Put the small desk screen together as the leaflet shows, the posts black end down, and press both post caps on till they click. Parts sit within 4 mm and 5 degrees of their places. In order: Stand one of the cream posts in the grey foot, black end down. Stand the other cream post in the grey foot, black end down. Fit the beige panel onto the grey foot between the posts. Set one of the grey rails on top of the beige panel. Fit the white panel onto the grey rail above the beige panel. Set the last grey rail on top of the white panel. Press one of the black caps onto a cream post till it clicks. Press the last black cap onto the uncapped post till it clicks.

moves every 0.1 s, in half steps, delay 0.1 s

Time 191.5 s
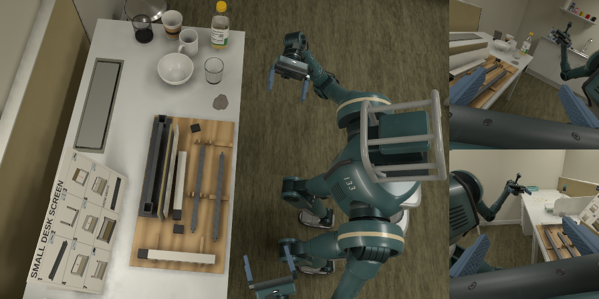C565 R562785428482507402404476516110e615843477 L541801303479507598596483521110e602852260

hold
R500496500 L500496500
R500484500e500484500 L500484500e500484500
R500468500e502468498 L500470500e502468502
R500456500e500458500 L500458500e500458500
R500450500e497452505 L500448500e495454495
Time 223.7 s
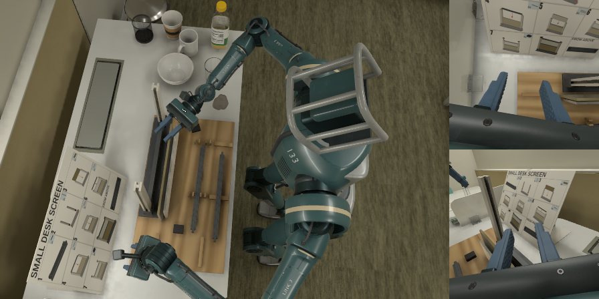C565 R457809399436515425423487563032e541786495 L442805298450585514527500596050e531773250

R507512459542452477500
R507522465552460470500e425418458
R506528473560468469500
R506538473564474471500
R504546472558478473500
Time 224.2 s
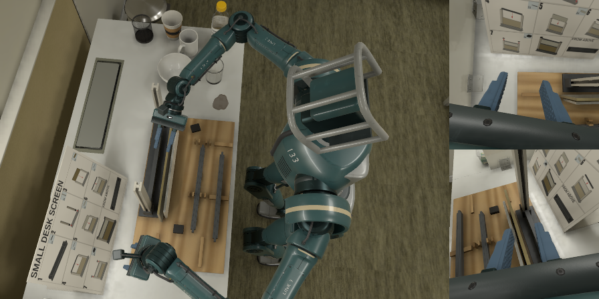C565 R459814388478562425403491522032e524769485 L442805298449585514527500596050e531773250

R503556466544482479500
R503558462529488486500
R499550466513494493500
R498534478
R501518490
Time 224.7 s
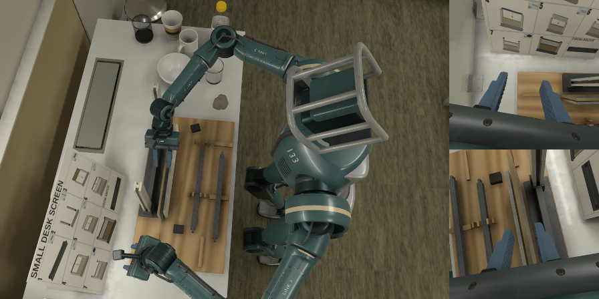C565 R459828379497584446400501508032e509763464 L442805298450585514527500596050e531773250

hold
hold
hold
R499510488
R500522476
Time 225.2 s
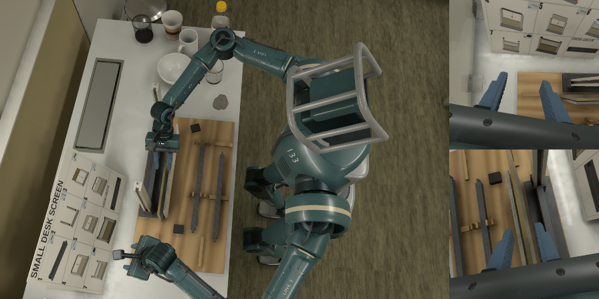C565 R459830378496584446400501508032e508765463 L442805298450585514527500596050e531773250

R502530472
R500532474
R498532478
R499528482498500500500
R499514490
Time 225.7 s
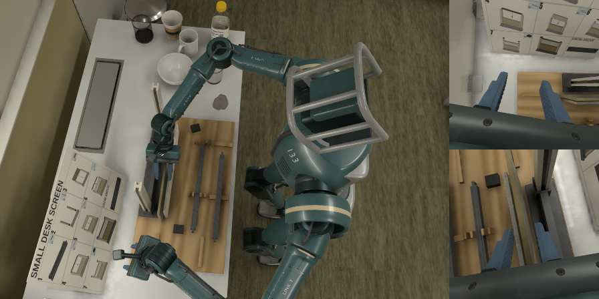C565 R459839371496584445400501508032e506770456 L442805298450585514527500596050e531773250

hold
R500500500
R500500500500500500468
hold
hold
hold
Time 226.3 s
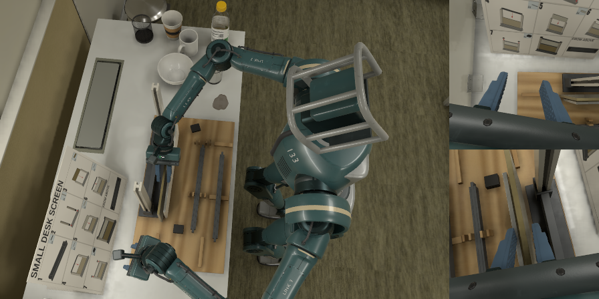C565 R459839371496583445400501508020e506771456 L442805298450585514527500596050e531773250

hold
hold
hold
hold
R500472500
R500440500
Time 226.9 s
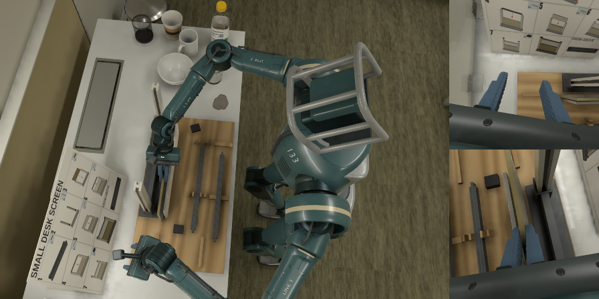C565 R459837371496583445400501508007e506769456 L442805298450585514527500596050e531773250

R498406502e503442510 Le500500500
R498384502
R500372500
R500368498
R498366498
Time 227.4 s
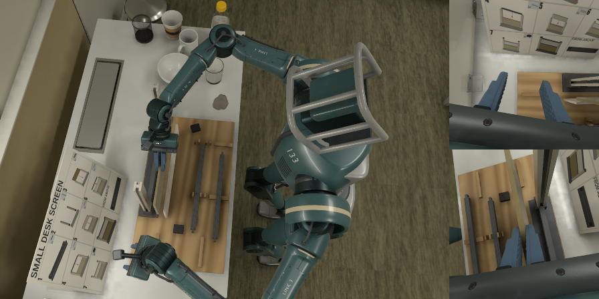C565 R459810371496583445400501508007e507756459 L442805298450585514527500596050e531773250

R496366498
R492370501
R486370503e510442477
R477378514e508446471
R468390527
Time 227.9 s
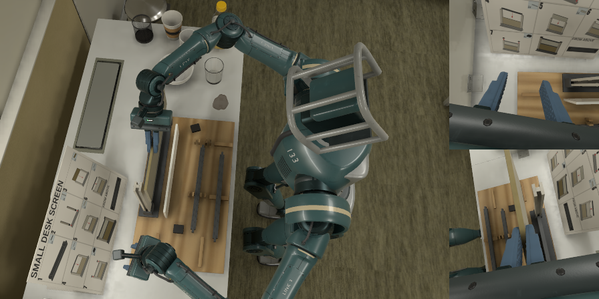C565 R455770372497584445400501507007e510737454 L442805298450585514527500596050e531773250

R463420541
R466454551
R473492544
R482526529
R491546515
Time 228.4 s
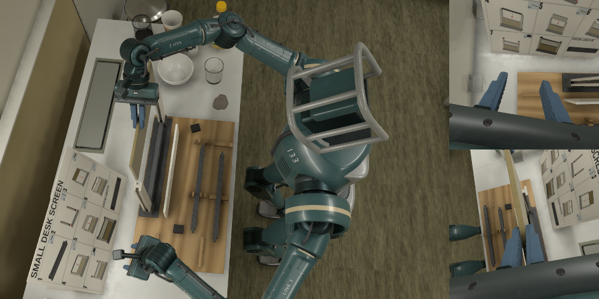C565 R447761383496583445400501507007e510736452 L442805299450585514527500596050e531773250

R496548506
R500530502
hold
hold
hold
R500500498
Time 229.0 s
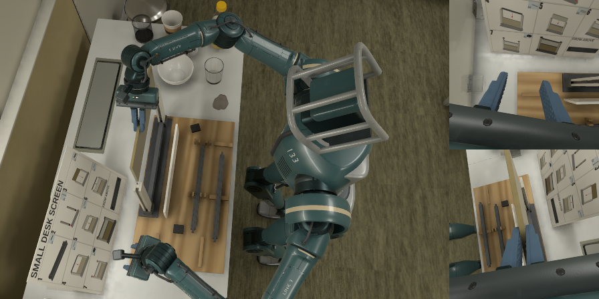C565 R447768384496583445400501507007e509739454 L442805298450585514527500596050e531773250

R502504496
R502508494
R502510494
R502510496
R500508500
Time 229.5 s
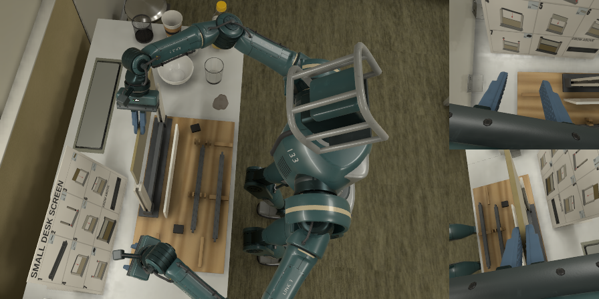C565 R447769382496583445400501508007e509739454 L442805298450585514527500596050e531773250

R500508500
R500508500
R500508500502500502500
R500508500
R500510500500500500500
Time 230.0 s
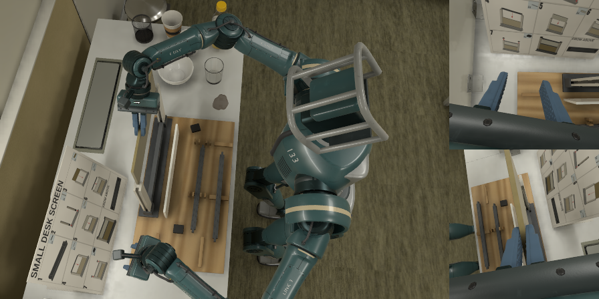C565 R447772382496584446400500507007e509740455 L442805298450585514527500596050e531773250

R500510500
hold
hold
R500502500
R500520502
R500542502
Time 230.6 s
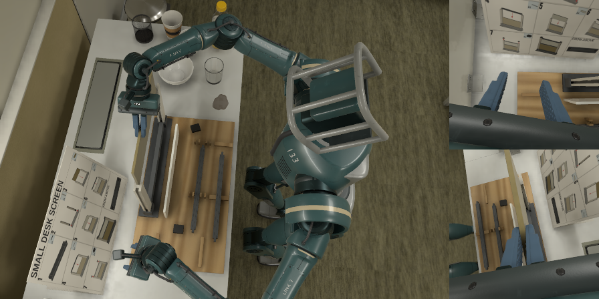C565 R447774382496584445400500507007e509741455 L442805298450585514527500596050e531773250

R500558500
R500566500
R500570500e497526508
R500574500e496526506
R500576500
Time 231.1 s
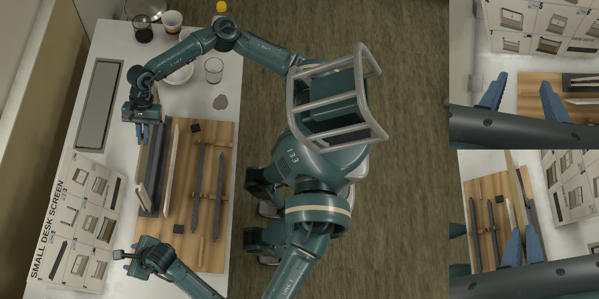C565 R447790382496584445400500507007e508748458 L442805298450585514527500596050e531773250

R500576500
R502578500
R502578500
R500576500
R500574500
